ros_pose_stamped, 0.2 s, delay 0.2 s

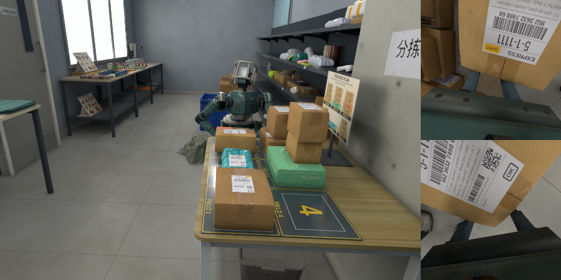R 361 -192 295, -5 -4 -100, 62 -78 0, 76. L 444 -15 297, 18 4 -98, -98 8 -18, 45. Base. Camera 2514 -447 1307, -94 6 -34, 5 100 3
right_pose: {position: {x: 0.3610, y: -0.1921, z: 0.2951}, orientation: {x: 0.944, y: 0.330, z: -0.028, w: 0.009}}
right_gripper: {position: 0.0764}
left_pose: {position: {x: 0.4441, y: -0.0148, z: 0.2971}, orientation: {x: -0.678, y: 0.729, z: -0.047, w: 0.081}}
left_gripper: {position: 0.0448}
base: {forward: 0.0000, left: 0.0000, turn_left: 0.000}

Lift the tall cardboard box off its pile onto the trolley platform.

right_pose: {position: {x: 0.3666, y: -0.1829, z: 0.2959}, orientation: {x: 0.942, y: 0.335, z: -0.019, w: 0.005}}
right_gripper: {position: 0.0706}
left_pose: {position: {x: 0.4376, y: -0.0272, z: 0.2957}, orientation: {x: -0.672, y: 0.735, z: -0.054, w: 0.073}}
left_gripper: {position: 0.0440}
base: {forward: 0.0000, left: 0.0000, turn_left: 0.001}
